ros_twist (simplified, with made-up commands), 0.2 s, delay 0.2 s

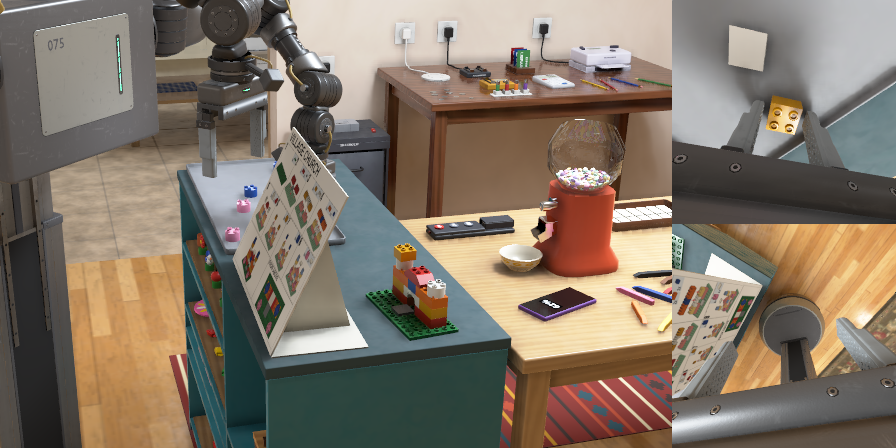R 455 -38 363, 0 0 -100, 0 -100 0, 110. L 207 588 24, 0 0 -100, 15 99 0, 44. Base. Camera 1295 -1184 803, -47 81 -36, 86 51 2

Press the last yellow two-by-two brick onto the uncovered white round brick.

right_twist: {linear: {x: 0.000, y: 0.000, z: 0.000}, angular: {x: 0.00, y: 0.00, z: 0.00}}
right_gripper: {position: 0.110}
left_twist: {linear: {x: 0.000, y: -0.004, z: -0.001}, angular: {x: 0.00, y: 0.00, z: 0.00}}
left_gripper: {position: 0.000}
cmd_vel: {linear: {x: 0.000, y: 0.000}, angular: {z: 0.00}}
